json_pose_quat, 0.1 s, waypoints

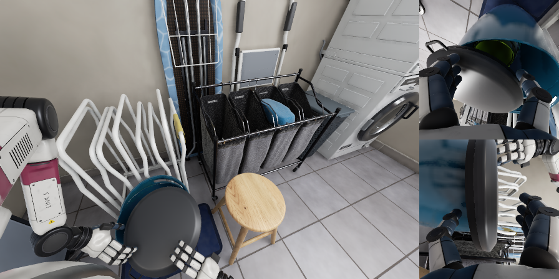R 396 173 457, 12 99 -1, -21 3 98, 105, tips 0 -63 145, 23 61 147, 0 60 146, -23 61 147. L 325 398 467, 32 -30 -90, 41 90 -15, 105, tips 0 62 145, 23 -60 147, 0 -61 146, -23 -62 147. Camera 343 36 1129, 67 32 -67, 43 -90 0
{"right": {"position": [0.396, 0.173, 0.457], "rotation": [0.115, -0.034, 0.710, 0.694], "gripper": 0.105, "thumb": [0.000, -0.063, 0.145], "index": [0.023, 0.061, 0.147], "middle": [0.000, 0.060, 0.146], "ring": [-0.023, 0.061, 0.147]}, "left": {"position": [0.325, 0.398, 0.467], "rotation": [0.190, 0.192, 0.955, -0.119], "gripper": 0.105, "thumb": [0.000, 0.062, 0.145], "index": [0.023, -0.060, 0.147], "middle": [0.000, -0.061, 0.146], "ring": [-0.023, -0.062, 0.147]}}

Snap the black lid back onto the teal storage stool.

{"right": {"position": [0.395, 0.172, 0.458], "rotation": [0.116, -0.044, 0.720, 0.683], "thumb": [0.000, -0.062, 0.145], "index": [0.023, 0.060, 0.147]}, "left": {"gripper": 0.104, "index": [0.023, -0.060, 0.146], "middle": [0.000, -0.060, 0.147]}}
